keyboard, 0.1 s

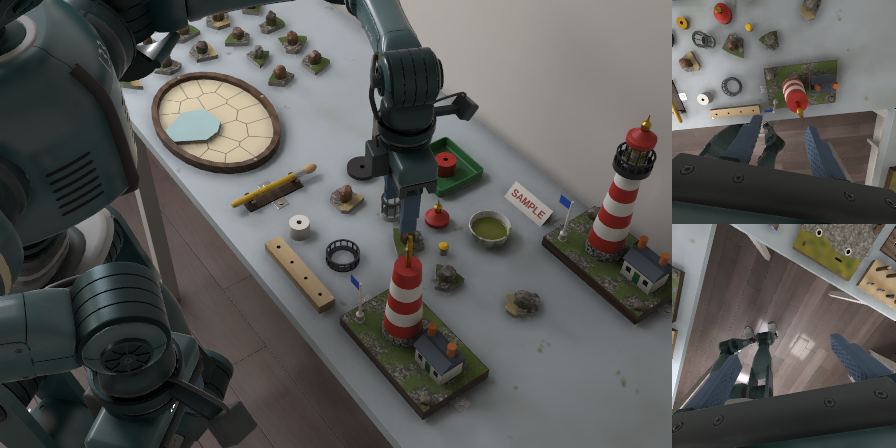R -151 674 345, 0 100 0, -26 0 -97, 110. L 78 782 754, 0 100 1, 27 1 -96, 53. Base. Camera 1850, 0 73 68, 100 1 0

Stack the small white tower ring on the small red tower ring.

L> a12 f11 w16 e1 x4
